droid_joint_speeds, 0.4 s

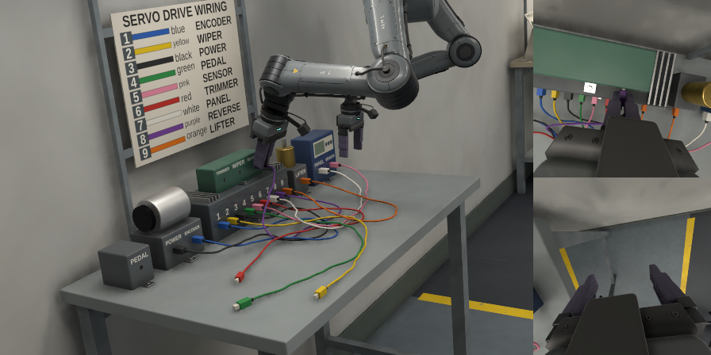R joints -39 4 -7 121 12 -76 13, 219 -237 847, 9 -2 -100, -29 -96 -1, 94. L joints -19 41 4 124 -68 -47 74, 356 308 962, 39 -13 -91, -32 -95 0, 11. Torso joints 578. Base. Camera -197 2014 1411, 29 -92 -27, -96 -27 -11

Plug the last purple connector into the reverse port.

[0.01, 0.00, 0.00, 0.00, 0.00, 0.00, 0.00, 0.00, 0.00, -0.04, 0.00, -0.03, 0.12, 0.01, -0.11, 1.00, 0.000, 0.000, 0.000, 0.000]
